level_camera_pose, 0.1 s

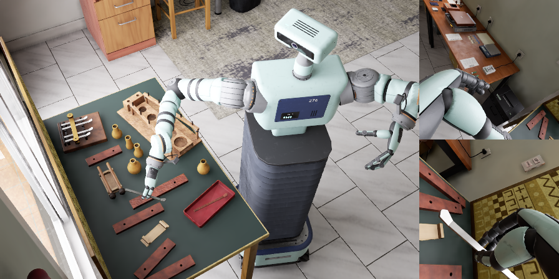R -251 1368 831, -36 91 -21, -9 -25 -96, 6, tips 13 30 105, 19 47 106, 4 49 105. L 425 951 721, -87 49 6, -17 -41 90, 81, tips 13 10 103, 18 -89 104, 3 -89 105. Base. Camera 1535, -1 78 62, 100 1 0
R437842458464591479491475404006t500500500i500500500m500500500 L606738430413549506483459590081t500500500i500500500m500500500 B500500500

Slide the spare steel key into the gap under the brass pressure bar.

R437842458464591479491475404000t500509498i499493498m500497499 B498499499
